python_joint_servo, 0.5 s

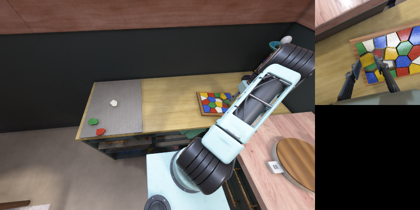R joints 53 58 4 69 -3 54 -42, 425 -483 893, 0 1 -100, 13 99 1, 48. Torso joints 414. Base. Head -6 54. Camera -7 128 1540, 58 -6 -81, -10 -100 0
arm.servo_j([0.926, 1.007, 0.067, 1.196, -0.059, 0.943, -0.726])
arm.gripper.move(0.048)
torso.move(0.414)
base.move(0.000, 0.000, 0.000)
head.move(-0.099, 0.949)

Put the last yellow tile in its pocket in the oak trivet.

arm.servo_j([0.922, 1.025, 0.062, 1.184, -0.066, 0.932, -0.728])
arm.gripper.move(0.038)
head.move(-0.101, 0.946)
